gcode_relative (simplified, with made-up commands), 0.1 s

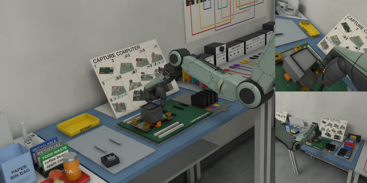R 711 79 858, -1 1 -100, 96 27 -1, 9, tips 20 36 148, 21 73 150, 9 54 76, -14 51 67. Base. Camera -389 1007 1493, 74 -56 -36, -63 -76 -11

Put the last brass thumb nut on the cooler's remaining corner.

G91 G1 X0.0 Y-0.2 Z-0.4 A0.0 B0.0 C0.0 S0.0
